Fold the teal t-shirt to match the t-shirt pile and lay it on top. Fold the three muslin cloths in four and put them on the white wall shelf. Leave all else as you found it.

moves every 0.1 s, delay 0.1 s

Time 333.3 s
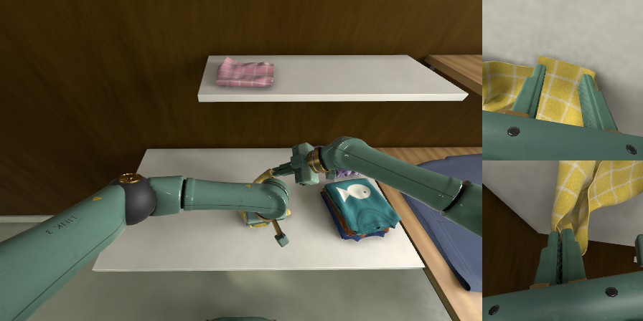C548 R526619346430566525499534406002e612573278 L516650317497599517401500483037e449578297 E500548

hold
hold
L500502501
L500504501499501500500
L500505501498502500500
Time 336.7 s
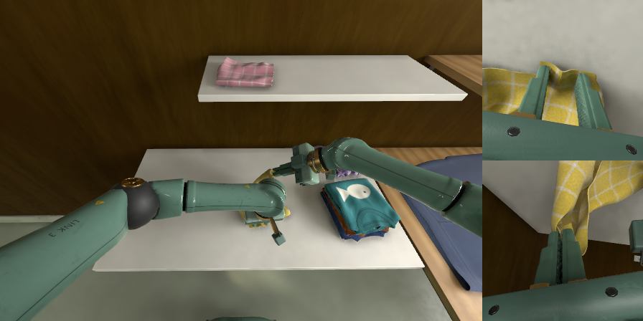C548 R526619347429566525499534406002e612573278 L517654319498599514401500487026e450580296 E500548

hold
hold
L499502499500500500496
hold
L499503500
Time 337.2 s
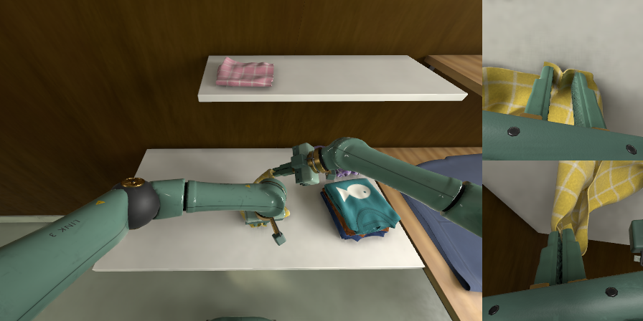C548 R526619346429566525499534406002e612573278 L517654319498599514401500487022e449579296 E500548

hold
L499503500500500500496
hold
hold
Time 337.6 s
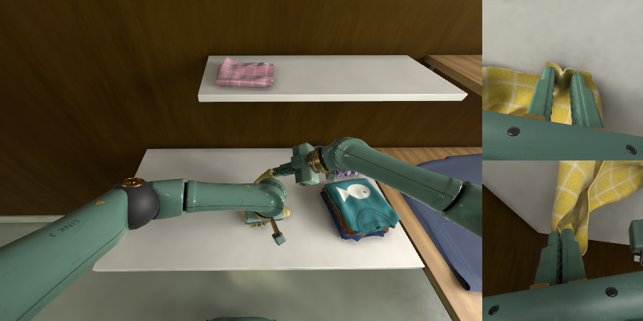C548 R526619347429566525499534406002e612573278 L517654319498599514401500487018e449580296 E500548

hold
L499502499500500500496
hold
L500503500
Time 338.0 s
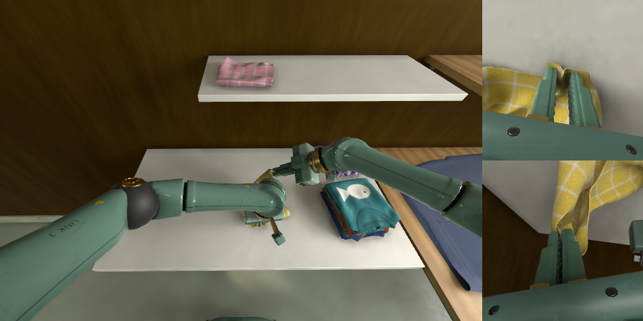C548 R526619346429566525499534406002e612573278 L516654319499599514401500487014e449580296 E500548

hold
L499503500500500500496
hold
hold
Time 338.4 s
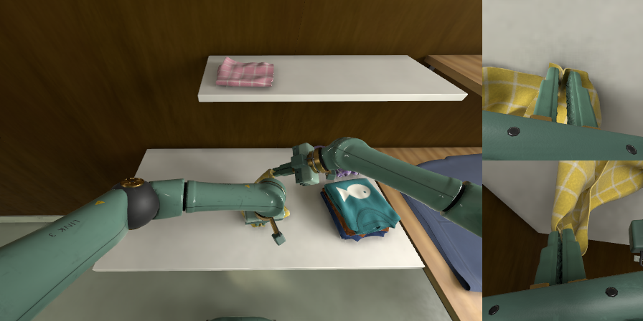C548 R526619347429566525499534406002e612573278 L517654319499599514401500487011e449580296 E500548

hold
L500502499500499501497
hold
L500503500500500500503
hold
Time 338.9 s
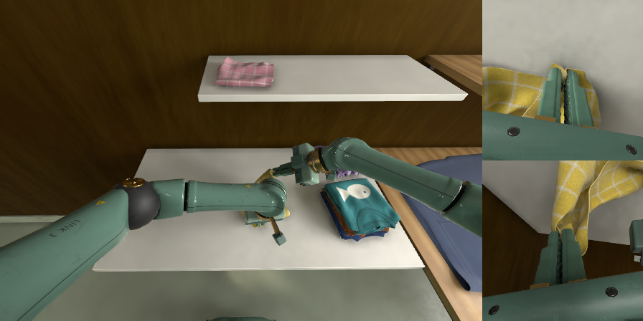C548 R526619346429566525499534406002e612573278 L517654319498599514401500486006e450579296 E500548

L499503500500500500497
L499503499500500500497
hold
L499503499500500500504
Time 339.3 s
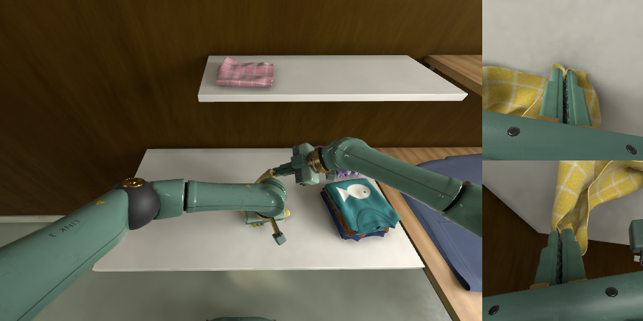C548 R526619346429566525499534406002e612573278 L517654319498599514401500486003e450580296 E500548

L499503499500500500495
hold
hold
hold
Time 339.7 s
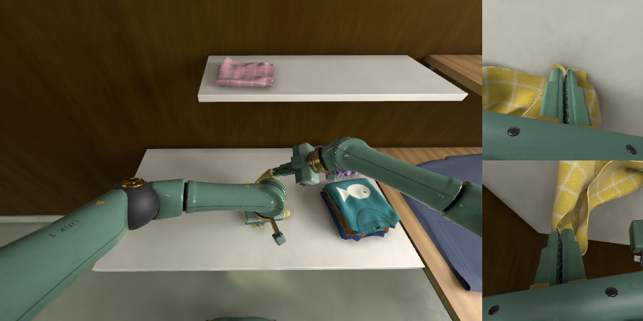C548 R526619347429566525499534406002e612573278 L517654319498599514401500486003e449580296 E500548

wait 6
R500499499 L499500499
R500498499500499499500 L499498499
R500497497 L498494499
R499496496500500498500 L497489498500501500500
R500495494500501497500 L496487496500506500500
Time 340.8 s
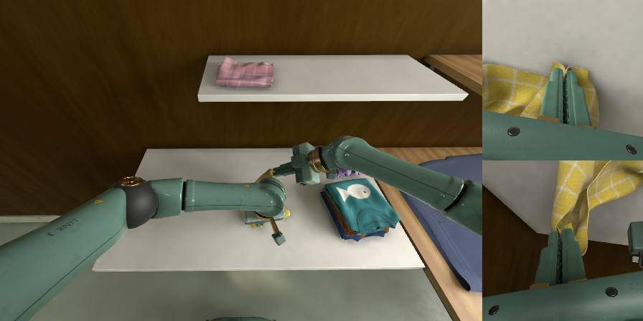C548 R526618345430568525500534406002e612572278 L516651318498599514401500487002e448579296 E500548

R500493493499501496500 L494486495500511500500
R500492492499501496500 L491485494501515500500
R500492491499502495500 L488484493501516501500
R501491490499502495500 L486484492500516501500
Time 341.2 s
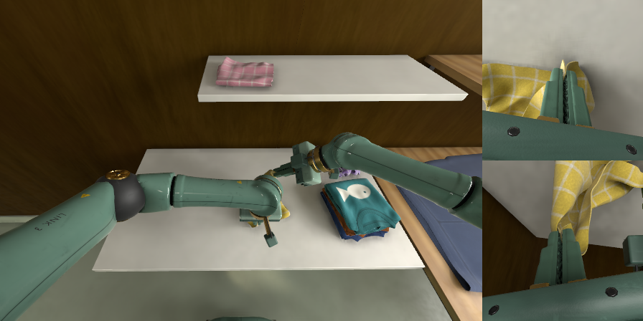C548 R527615342435572525500533406002e614569278 L512645316501599516400500506002e441576298 E500548

R501490489499501495500 L484483491500516500500
R501491488499501495500 L482483491500516500500
R500490487499501495500 L481482492500517500500
R501489487499502495500 L481482493500517501500
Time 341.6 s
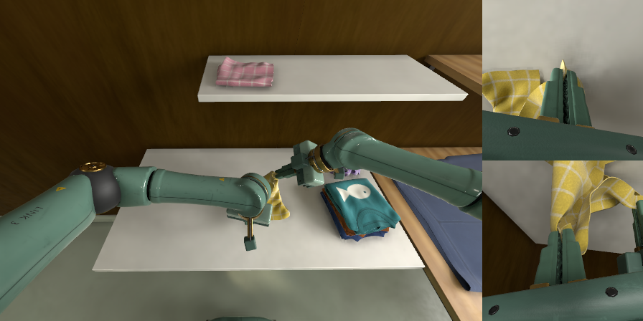C548 R527612338441577526500532405002e616565278 L505638312505599516404500529002e431572300 E500548

R501489487499502495500 L482482493500516501500
R500490487498501495500 L482481495501516500500
R500489487498501495500 L482481496500516500500
R500489487497501495500 L482480498500516500500
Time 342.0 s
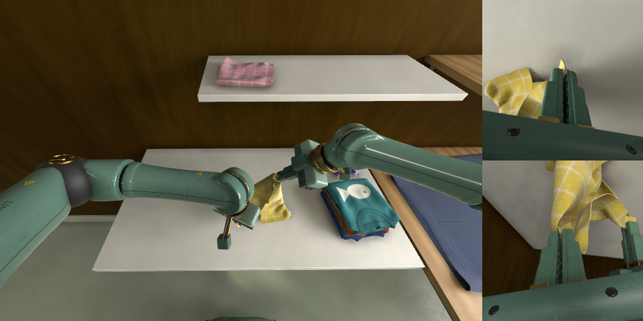C548 R527607332447581526500530405002e617562279 L497630310509598515414500551002e421567300 E500548

R500489487497501494500 L483480498500516500500
R499489487496501494500 L484479498500517500500
R499488486496502494500 L483479498499517501500
R500487486496502494500 L482479499499516501500
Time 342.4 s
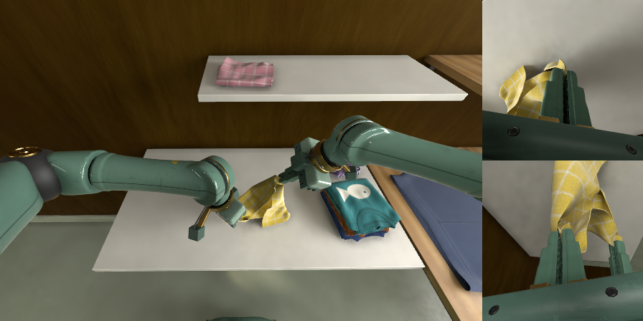C548 R527603327455586523500526403002e617558281 L490622309512598513429499570003e412561299 E500548

R500487486497501494500 L482478499500516500500
R499487486496501494500 L483478499500516500500
R499488486496501494500 L483478499499516500500
R500488487496501494500 L483478499499516501500
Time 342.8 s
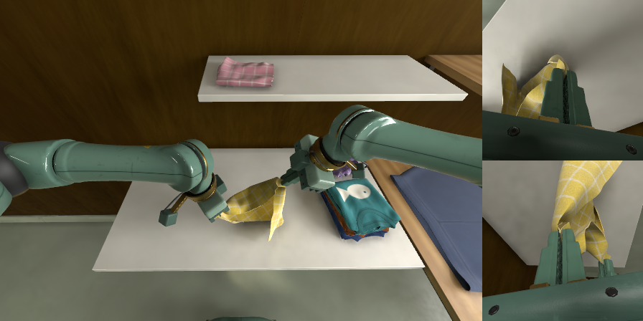C548 R527597321463591519500521402002e615552284 L483612309515598510447500585003e403555297 E500548

R500488488496501494500 L483477499500516500500
R499488488496501494500 L484477500500515501500
R499488489496501494500 L484477500500514501500
R500488490496501494500 L485476500501513501500
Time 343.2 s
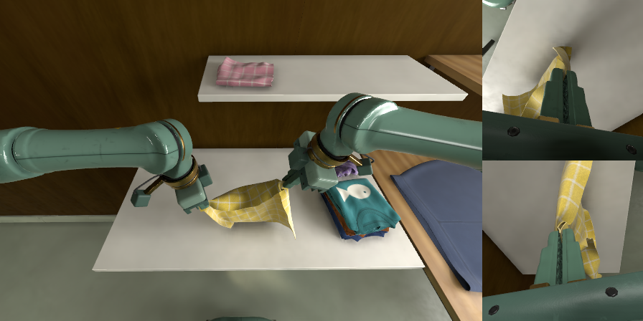C548 R527592317471594515500516401002e613547288 L476603309516599507467499594003e396549294 E500548

R499488490495501494500 L485476500502513501500
R499488490495500494500 L486476500501513502500
R499488490496500494500 L486476501501512502500
R499488491496501494500 L486475501501512502500
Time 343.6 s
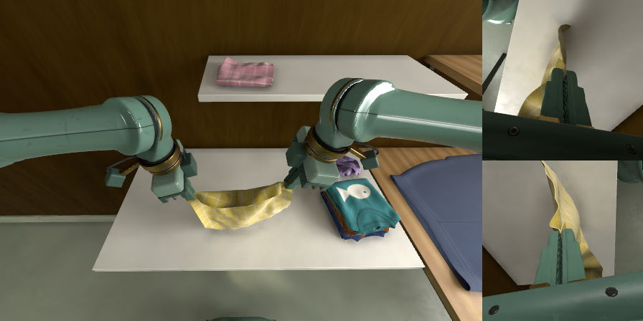C548 R527588313479597510501510400002e609540292 L470593309515599506485496599003e391543291 E500548

R499489492496501495500 L487476501501512502500
R499491493496500496500 L489480501501510501500
R499493495497500497500 L492485501501507501500
L496492500
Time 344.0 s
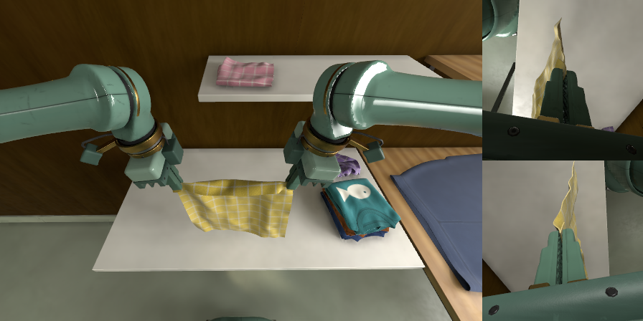C548 R526584310485599505500505400002e606535294 L465585310514599506499494600003e388538289 E500548

R500498499
L500500500500501500500
L500500500
R500500499500500499500
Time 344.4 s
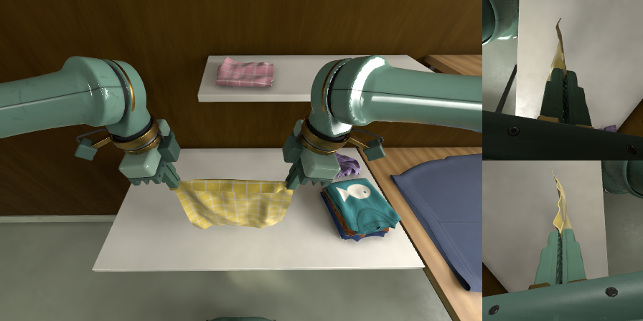C548 R526583310486599504500505400002e606534294 L465584310514599506501494600003e388538289 E500548

hold
hold
hold
hold
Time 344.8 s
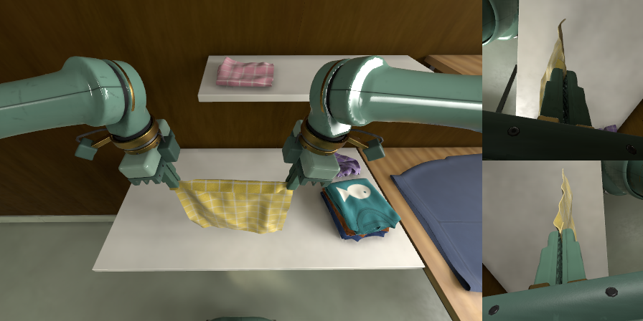C548 R526584310487599505500505400002e605534294 L465584310514599506501494600003e388538289 E500548

hold
hold
hold
hold
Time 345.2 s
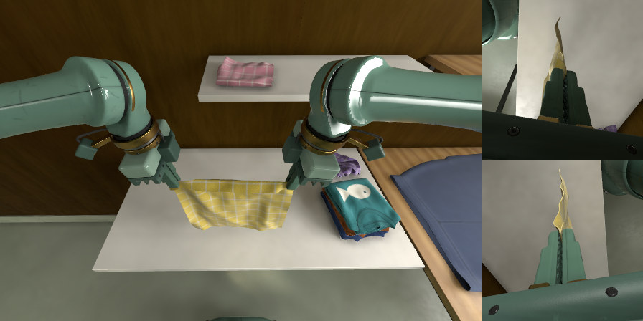C548 R526583310487599505500505400002e605534294 L465584310514599506501494600003e388538289 E500548

hold
hold
hold
hold
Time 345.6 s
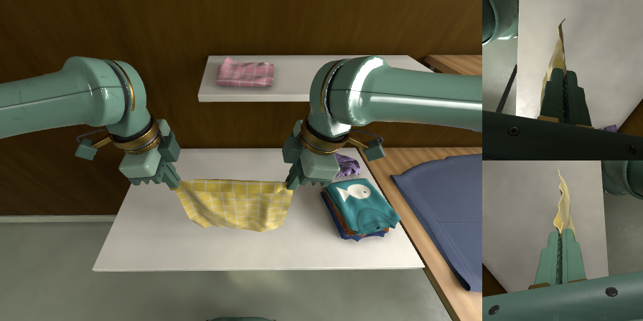C548 R526583310487599505500505400002e605534294 L465584310514599506501494600003e388538289 E500548

hold
hold
hold
hold
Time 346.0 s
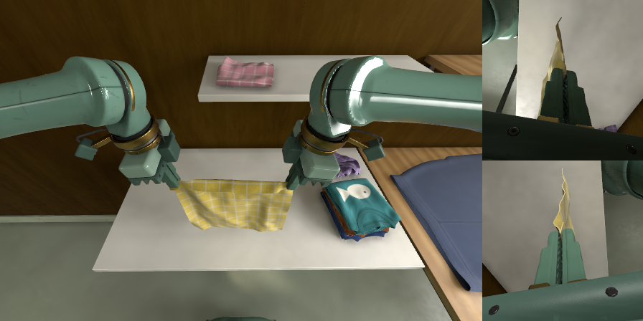C548 R526583310487599505500505400002e605534294 L465584310514599506501494600003e388538289 E500548

hold
hold
hold
hold
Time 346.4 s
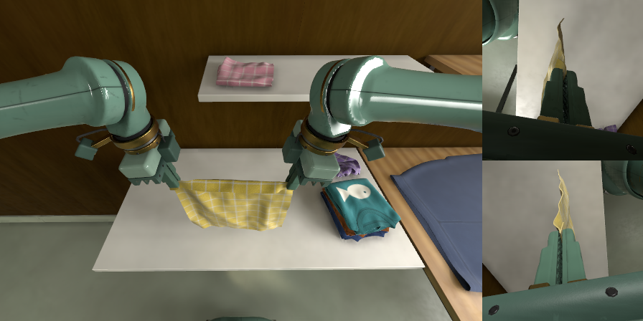C548 R526583310487599505500505400002e605534294 L465584310514599506501494600003e388538289 E500548

hold
hold
hold
hold
